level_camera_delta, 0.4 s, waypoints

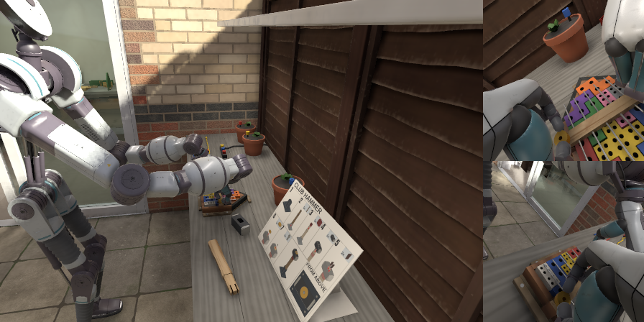R -83 745 1149, 0 100 0, -60 0 80, 8, tips 24 37 132, 27 76 134, 8 54 90. L -115 747 1318, 0 100 1, -99 0 -15, 8, tips 25 -37 133, 27 -77 135, 9 -55 89. Base. Camera 1571, 1 42 91, 100 -2 0

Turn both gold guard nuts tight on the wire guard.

R502499496501593500492t501505499i500496499m500500495 L503499500499593501492t499496499i500504498m500500496
